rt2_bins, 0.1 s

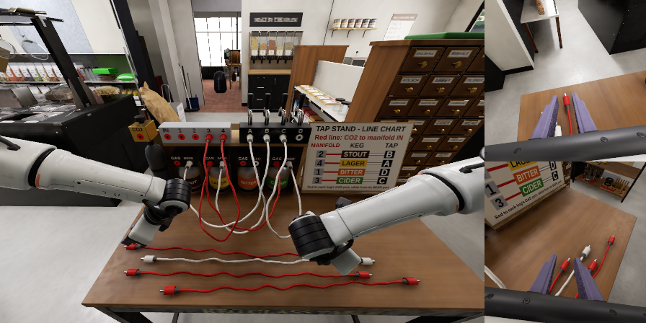R 405 -279 76, 34 -61 -71, -88 -47 -2, 38. L 424 325 84, 7 70 -71, 100 -9 2, 30. Base. Head 0 35. Camera 158 0 534, 82 0 -57, 0 -100 0

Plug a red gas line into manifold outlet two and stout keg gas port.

0 128 127 122 128 128 127 179 128 132 119 128 129 130 196 128 128 128 128 128
